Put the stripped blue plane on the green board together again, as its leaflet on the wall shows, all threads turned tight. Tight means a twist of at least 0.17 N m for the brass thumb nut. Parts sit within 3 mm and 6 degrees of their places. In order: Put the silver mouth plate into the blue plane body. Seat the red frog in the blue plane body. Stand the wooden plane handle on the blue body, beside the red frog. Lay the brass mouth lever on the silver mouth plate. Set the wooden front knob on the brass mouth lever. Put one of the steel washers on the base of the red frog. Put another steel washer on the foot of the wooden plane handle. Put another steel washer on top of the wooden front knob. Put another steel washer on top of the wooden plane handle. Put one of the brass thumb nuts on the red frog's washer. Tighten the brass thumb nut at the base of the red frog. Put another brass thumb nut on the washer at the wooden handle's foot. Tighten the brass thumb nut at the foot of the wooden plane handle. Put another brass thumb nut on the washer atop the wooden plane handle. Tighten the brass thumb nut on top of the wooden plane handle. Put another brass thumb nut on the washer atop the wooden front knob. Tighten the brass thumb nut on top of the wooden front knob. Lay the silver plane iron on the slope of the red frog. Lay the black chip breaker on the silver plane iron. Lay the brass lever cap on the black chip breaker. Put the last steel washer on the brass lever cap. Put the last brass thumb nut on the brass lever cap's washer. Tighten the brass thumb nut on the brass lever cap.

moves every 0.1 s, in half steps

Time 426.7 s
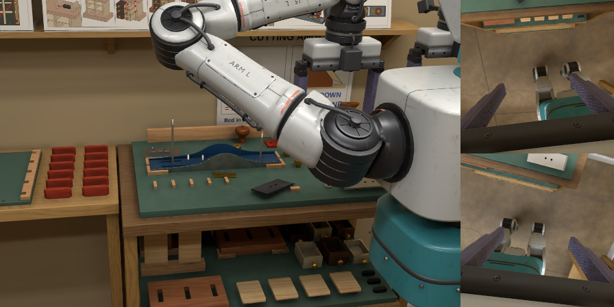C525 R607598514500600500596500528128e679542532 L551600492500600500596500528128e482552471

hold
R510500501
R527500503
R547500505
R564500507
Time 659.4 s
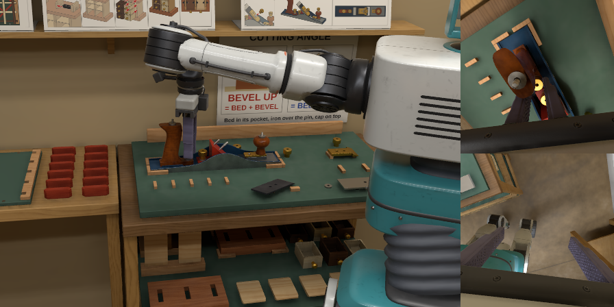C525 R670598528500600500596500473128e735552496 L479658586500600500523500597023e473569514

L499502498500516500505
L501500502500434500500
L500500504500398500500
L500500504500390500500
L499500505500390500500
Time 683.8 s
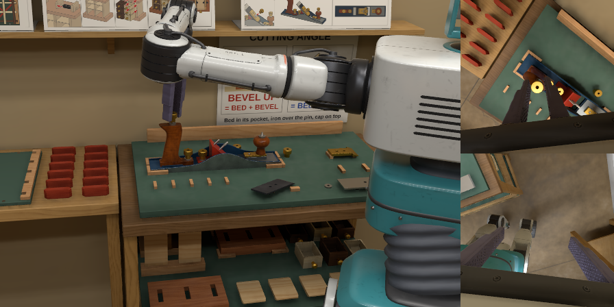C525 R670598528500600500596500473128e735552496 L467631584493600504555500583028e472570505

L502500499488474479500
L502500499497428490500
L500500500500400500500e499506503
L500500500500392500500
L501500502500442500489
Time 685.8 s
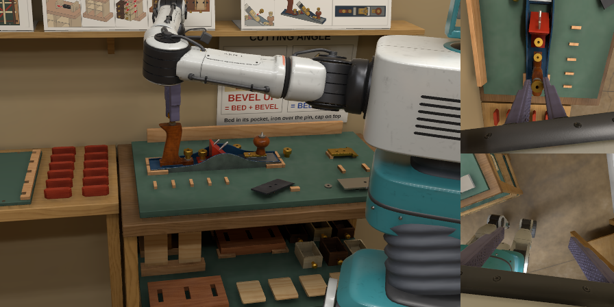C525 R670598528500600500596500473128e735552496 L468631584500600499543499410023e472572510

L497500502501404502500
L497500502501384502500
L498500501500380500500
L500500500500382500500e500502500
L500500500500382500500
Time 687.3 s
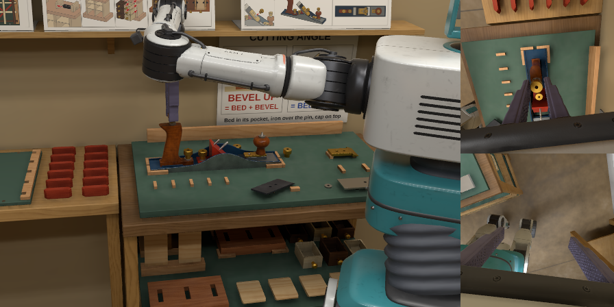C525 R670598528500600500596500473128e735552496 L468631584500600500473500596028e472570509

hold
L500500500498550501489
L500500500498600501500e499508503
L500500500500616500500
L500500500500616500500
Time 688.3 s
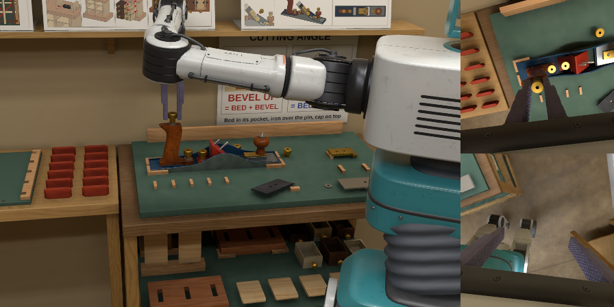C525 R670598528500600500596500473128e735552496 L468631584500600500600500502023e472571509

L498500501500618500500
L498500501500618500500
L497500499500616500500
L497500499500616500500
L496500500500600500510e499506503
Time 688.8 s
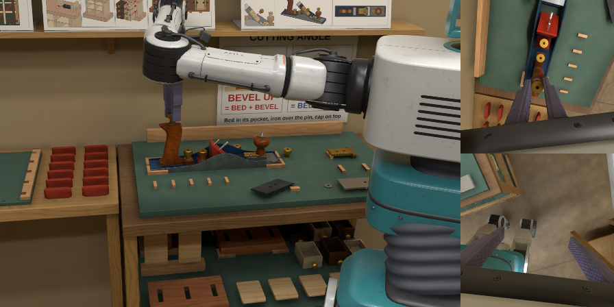C525 R670598528500600500596500473128e735552496 L468631584500600500546500411023e472571509

L497500502500516500505
L497500502501428502500
L500500500500390500500
L500500500500384500500
L500500500500384500500
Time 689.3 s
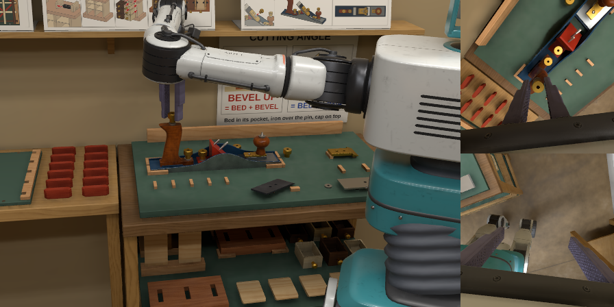C525 R670598528500600500596500473128e735552496 L468631584500600500594500465028e472571509

L500500500500384500500e500504500
L499500498500384500500
L500500500500384500500
L500500500500382500500
L500500500500382500500
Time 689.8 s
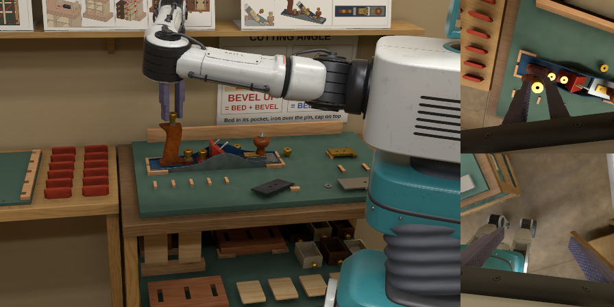C525 R670598528500600500596500473128e734552496 L468631584499600500572501569028e472571509

L500500500502384499500e499506498
L500500500502384499500
L500500500500384500500
L500502500500400500489
L501500502500482500500
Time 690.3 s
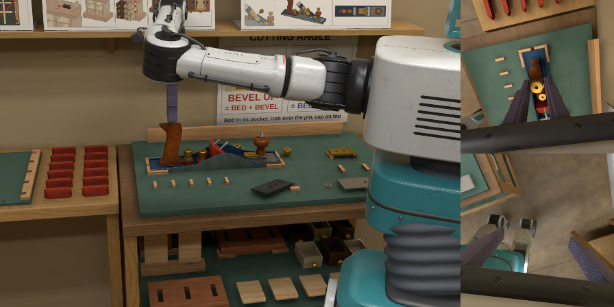C525 R670598528500600500596500473128e735552496 L468632584499600500485500599028e472571510

L500500500500570500500
L500500500500610500500
L500500500499616498500
L501500502499616498500
L500500500500618500500e499506498
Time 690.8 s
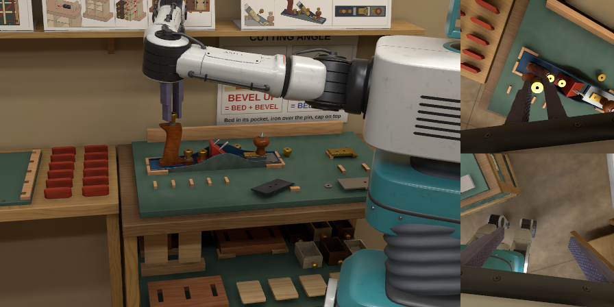C525 R670598528500600500596500473128e735552496 L468632584500600500577500564023e472571510

L500500500500618500500
L500500500500616500500
L500500500500616500500
L498500501500616500500
L497500499500616500500
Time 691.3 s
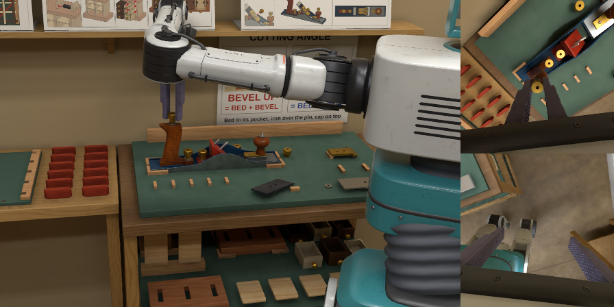C525 R670598528500600500596500473128e735552496 L468632584500600500591500458023e472571510

L497500499500616500500e499506503
L497500499500616500500
L496500500500600500510
L496500500500518500505
L496500500501430502500
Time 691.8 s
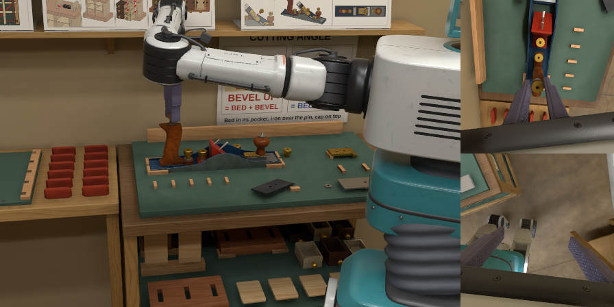C525 R670598528500600500596500473128e735552496 L468632584500600500552500414033e472572509

L497500502501390502500
L500500500500382500500e499506503
L503500501500382500500
L501500502500384500500
L500500500500384500500
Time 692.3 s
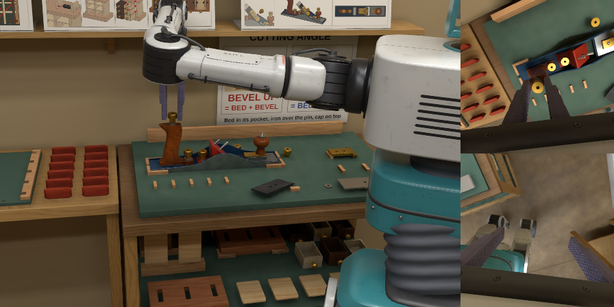C525 R670598528500600500596500473128e735552496 L468632584499600500600501508028e472572510

L500500500500384500500
L499500498500384500500
L500500500502382499500
L500500500502382499500
L500500500500384500500e500504500
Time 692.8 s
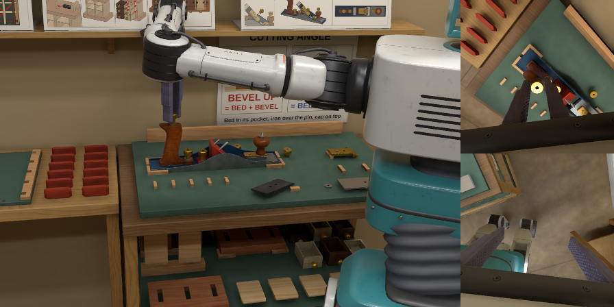C525 R670598528500600500596500473128e735552496 L468632584499600500536500593028e472571509

L500500500500384500500
L500500500500392500500
L500500500500434500500
L500500500500478500500
hold
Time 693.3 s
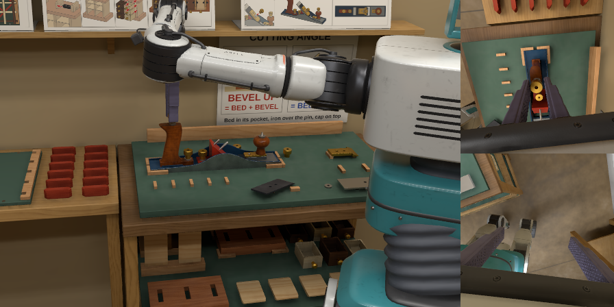C525 R670598528500600500596500473128e735552496 L468632584499600499473500596028e472571510

hold
L500500500500550500489
L500500500500600500500
L502500499500616500500
L502500499499616498500e499508498
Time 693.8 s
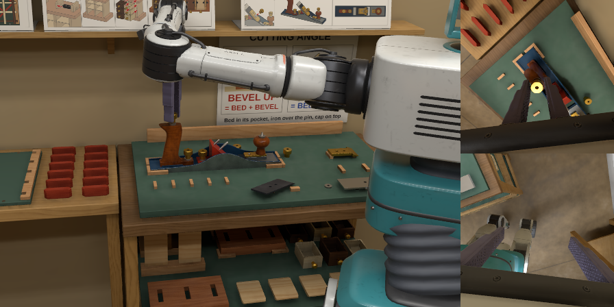C525 R670598528500600500596500473128e735552496 L468632584499600500543500590028e472570509

L500500500499616498500
L498500501500616500500
L500500500501616502500
L500500500500616500500
L500500500500616500500
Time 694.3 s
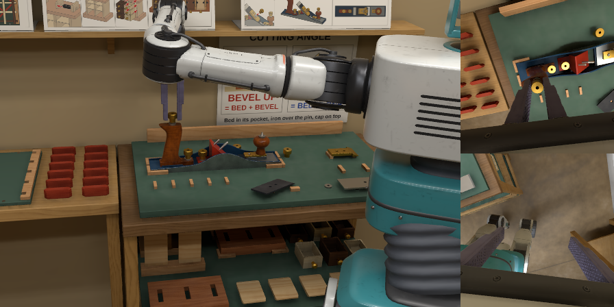C525 R670598528500600500596500473128e735552496 L468632584500600500600500502023e472571509

L499500498500616500500e499506503
L497500499500616500500
L497500499500616500500
L497500499500616500500
L496500500500600500510
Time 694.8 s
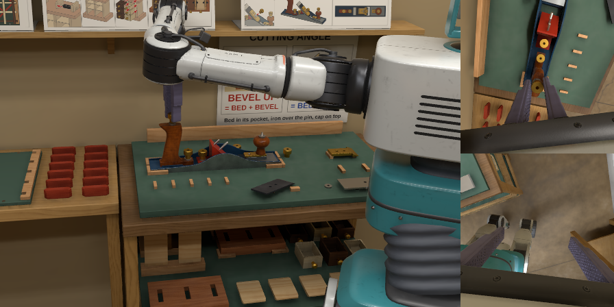C525 R670598528500600500596500473128e735552496 L468632584500600500547500412023e472572509

L496500500501518502504
L496500500501430502500
L498500501500390500500e499506503
L500500500500382500500
L501500502500384500500
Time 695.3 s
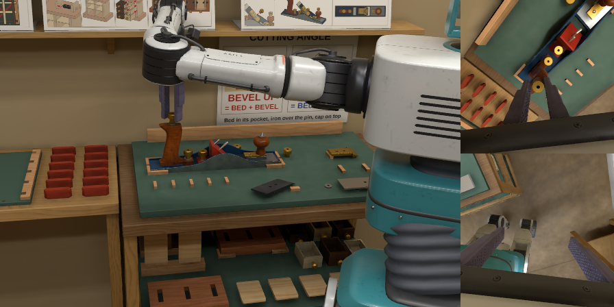C525 R670598528500600500596500473128e735552496 L467632584500600500594500465027e472572509

L500500500500384500500
L500500500500384500500
L500500500500384500500
L500500500500382500500
L500500500500382500500e500504500
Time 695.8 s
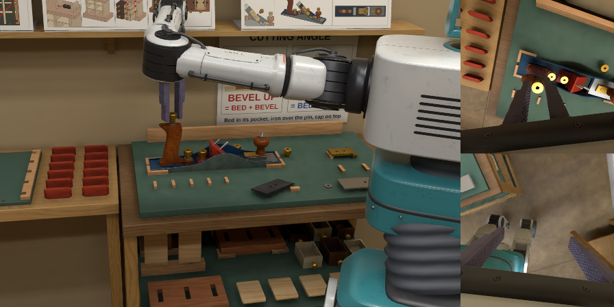C525 R670598528500600500596500473128e735552496 L467632584499600500572501569027e472571510

L500500500502384499500
L500500500502384499500
L500500500500384500500
L500500500500400500490
L502500499500482500500
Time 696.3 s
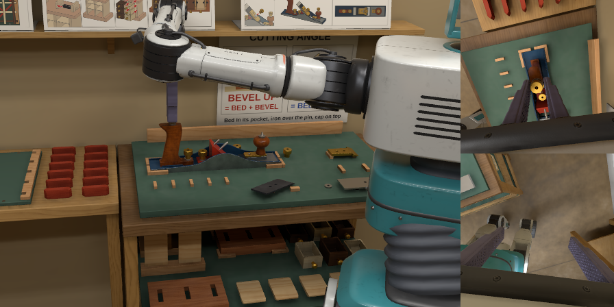C525 R670598528500600500596500473128e735552496 L467632584499600500485500599027e472571510

L502500499500570500500e499508498
L500500500500610500500
L500500500500618500500
L498500501500616500500
L498500501500616500500
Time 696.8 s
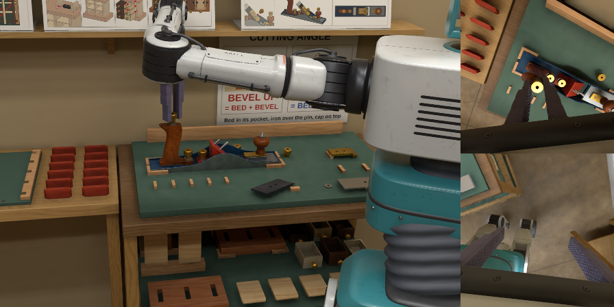C525 R670598528500600500596500473128e735552496 L468632584500600500577500564023e472571509

L498500501500616500500
L498500501498616501500
L498502501500616500500
L498502501500616500500e499510498
L498502501501618502500
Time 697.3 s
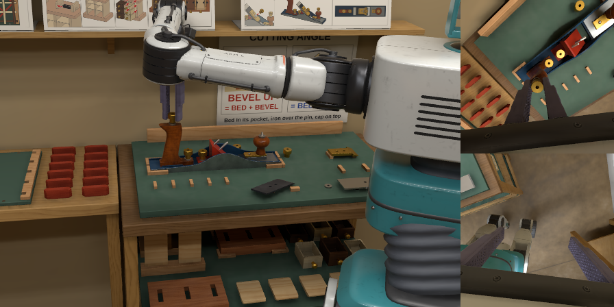C525 R670598528500600500596500473128e735552496 L468632584500600500591500458023e472572509

L498502501500618500500
L498502501500616500500
L497502502501600502510
L497500502501518502504
L497500502500428500500
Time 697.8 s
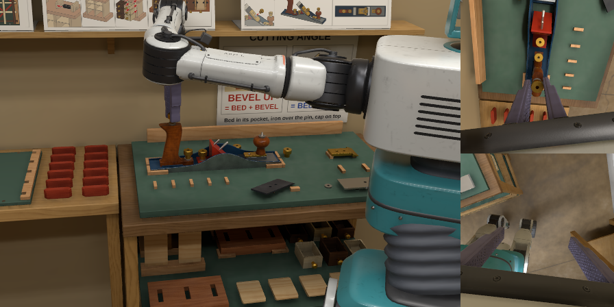C525 R670598528500600500596500473128e735552496 L468632584500600500551500414023e472572509

L497500502500388500500
L497500502501382502500e500500500
L500502500500382500500
L502502499500382500500
L500500500500384500500
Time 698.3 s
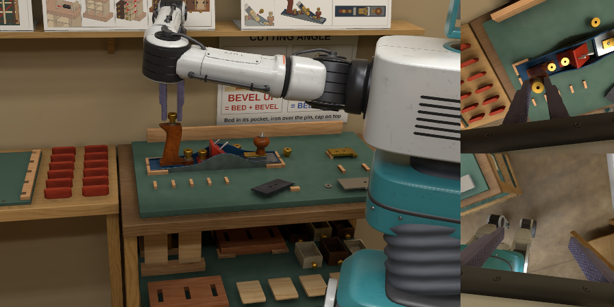C525 R670598528500600500596500473128e734552496 L468632584500600500600500509027e472571509

L500500500500384500500e499504503
L500500500500384500500
L500500500500384500500
L500500500500382500500
L500500500500382500500
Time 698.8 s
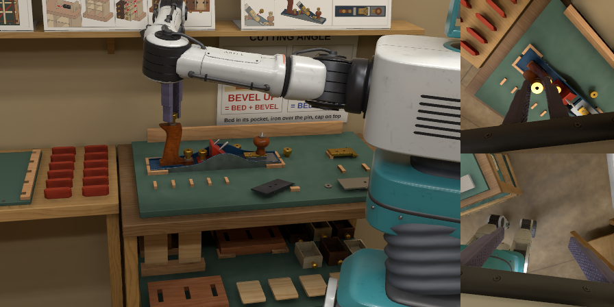C525 R670598528500600500596500473128e735552496 L468632584500600499535501593027e472571510

L500500500500384500500
L500500500502392499500e499506498
L500500500502434499500
L500500500500478500500
L500500500
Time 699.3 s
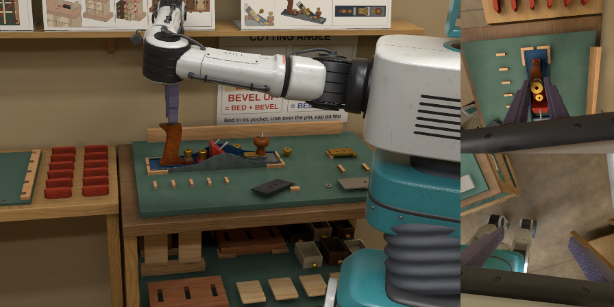C525 R670598528500600500596500473128e735552496 L467632584500600500473500596027e472571510

hold
L500500500500508500490
L500498500500550500500
L502498499500594500500
L502498499500612500500
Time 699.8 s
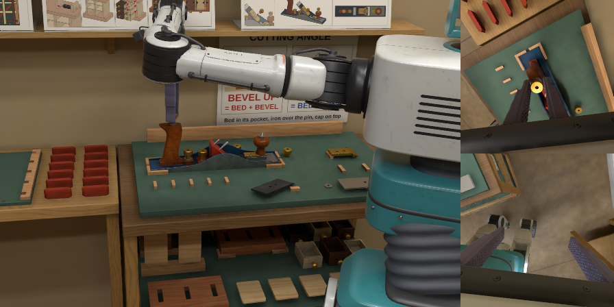C525 R670598528500600500596500473128e735552496 L468632584500600500521500598024e472571509

L500500500500616500500
L501500502500618500500
L500500500500616500500
L500500500500616500500
L500500500500616500500e499508503
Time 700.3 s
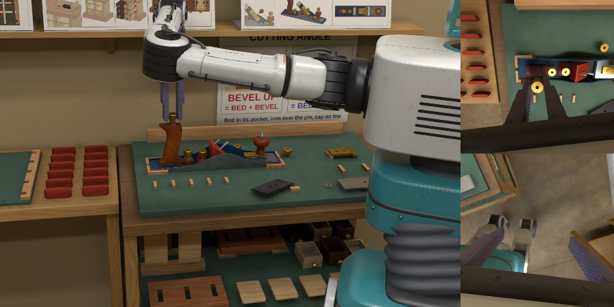C525 R670598528500600500596500473128e735552496 L468632584500600500597500524023e472571509

L498500501500616500500
L498500501500618500500
L498500501500618500500
L498500501500616500500
L498500501500616500500
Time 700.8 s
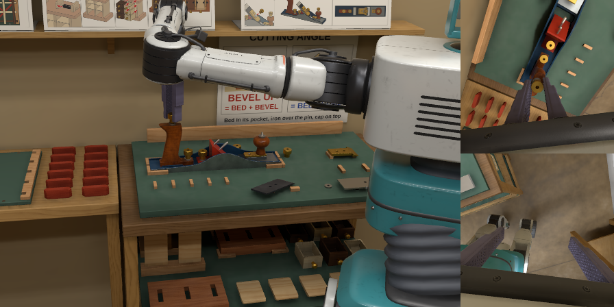C525 R670598528500600500596500473128e735552496 L468632584500600500564500423023e472572509

L498500501500600500510
L498500501500518500504e499506503
L498500501500428500500
L498500501500388500500
L498500501500382500500
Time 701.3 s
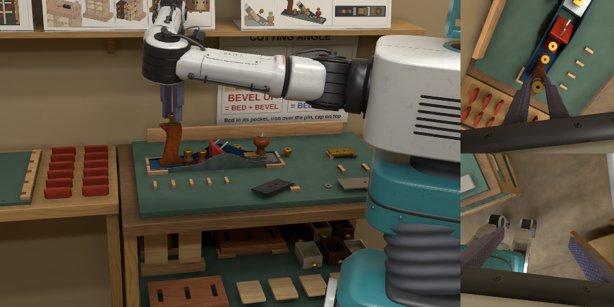C525 R670598528500600500596500473128e735552496 L468632584500600500584500445027e472572509

L500500500500384500500
L500500500500384500500
L500500500500384500500e500502500
L500500500500384500500
L502500499500382500500
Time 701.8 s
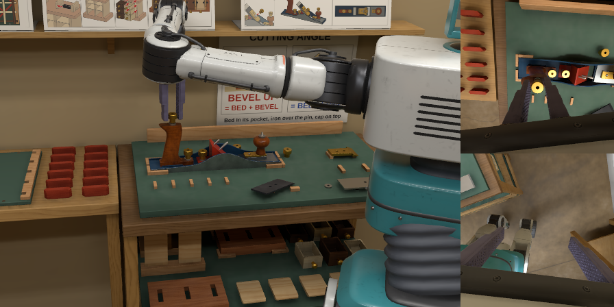C525 R670598528500600500596500473128e735552496 L468632584499600500586501551027e472571509

L502500499500382500500
L500500500502384499500e499506498
L500500500502384499500
L500500500500384500500
L500500500500400500490
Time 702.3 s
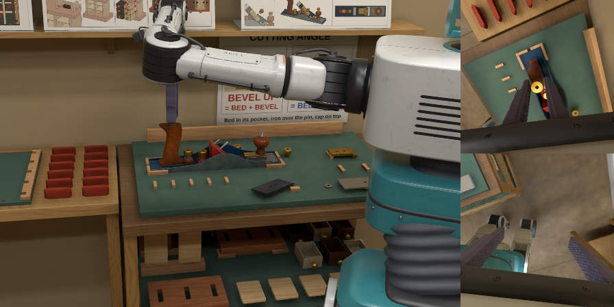C525 R670598528500600500596500473128e735552496 L468632584499600500494500600027e472571509

L500500500500482500500
L500500500500570500500
L500500500500610500500
L499500503500618500500
L499500503499618498500
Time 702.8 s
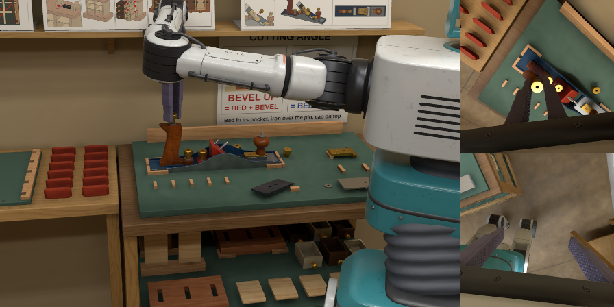C525 R670598528500600500596500473128e735552496 L468632584500600500561500579023e472571509

L498500501499616498494e499508503
L498500501500616500500
L498500501500616500500
L498500501500616500500
L498500501500616500500
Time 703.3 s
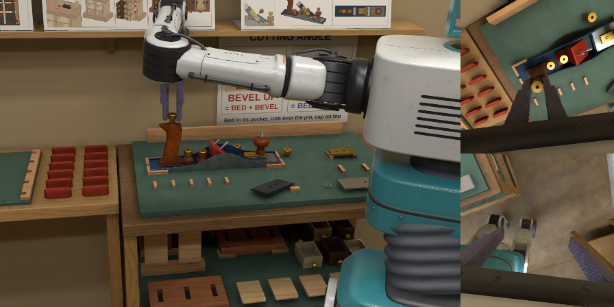C525 R670598528500600500596500473128e735552496 L468632584500600499598500480023e472571510

L498500501502618499500
L498500501502618499500e499508498
L498500501500616500500
L498500501500600500510
L498500501500518500504
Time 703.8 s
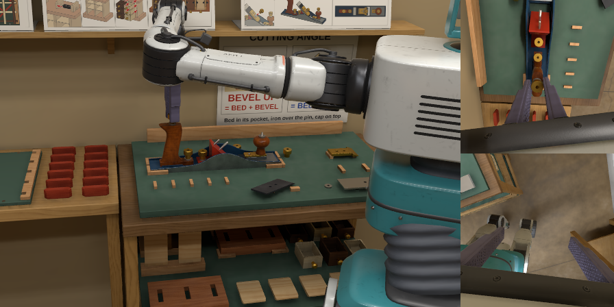C525 R670598528500600500596500473128e735552496 L468632584500600500539500408023e472572509

L498500501501428502500
L498500501501388502500
L500500500500384500500
L500500500499384498500
L500502500499382498500e500504500
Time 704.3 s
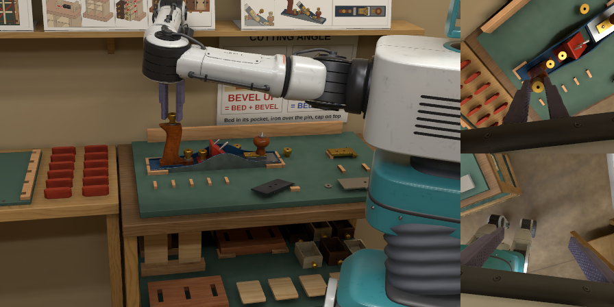C525 R670598528500600500596500473128e735552496 L468632584500600500599500486027e472571509

L502502499500384500500
L500500500500384500500
L500498500500384500500
L500500500500384500500
L500500500500384500500e499504503
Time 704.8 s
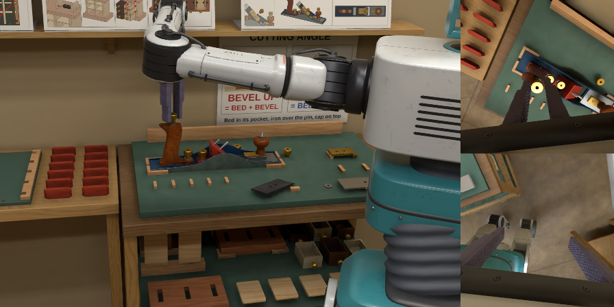C525 R670598528500600500596500473128e735552496 L468632584499600500556501583027e472571509

L500500500500382500500
L500500500500382500500
L500500500500392500500
L500500500502434499500
L500500500502478499500
